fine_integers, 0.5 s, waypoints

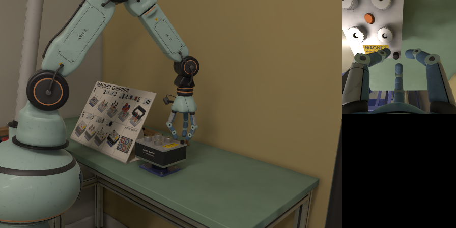R 432 -26 137, 1 0 -100, 99 -14 1, 34, tips 0 -29 148, 20 12 146, -20 11 147. Base. Camera -120 -1060 472, 42 88 -22, 90 -43 5
43202,-2606,13674,23633,20607,163,3379,0,-2859,14786,2027,1188,14637,-1962,1120,14697,0,0,0

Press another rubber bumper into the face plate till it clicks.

48970,7508,13650,23630,20615,154,2942,0,-2259,14686,1920,1139,14670,-1948,1104,14702,-6,-19,1
